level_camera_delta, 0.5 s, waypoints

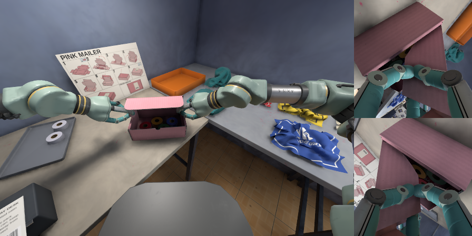R 25 323 405, -64 64 43, -29 31 -90, 3, tips 0 -6 145, 4 5 145, -15 7 149. L -206 322 386, 56 64 52, -42 -32 85, 3, tips 0 8 145, 5 -3 145, -14 -8 149. Base. Camera 1291, 0 67 74, 100 0 0

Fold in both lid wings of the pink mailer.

R498502499500498500497t500506498i492493494m518491491 L503499495501502501497t500494496i493504495m517509490 B500500500
